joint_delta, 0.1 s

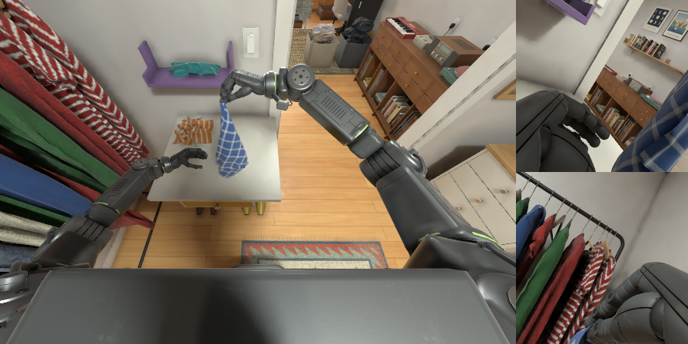R joints 62 21 -56 81 123 -43 -45, 547 94 1236, -9 75 -65, 24 65 72, 0, tips 11 37 105, 18 43 106, 4 42 107, -10 38 102, -23 40 92. L joints 25 41 -35 60 143 -59 -31, 527 222 980, -18 -95 -26, -97 21 -9, 41, tips 13 -13 104, 17 -66 105, 4 -66 105, -11 -66 102, -23 -68 92. Torso joints 868. Base. Head 0 57. Camera 125 2 1529, 54 0 -84, 0 -100 0

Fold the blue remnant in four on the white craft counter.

R500500500499500499499501t503517494i499490496m500493497r500500500l501500500 L523496486487483476497497t500497500i500500501m499501500r500502500l500502500 B500500500
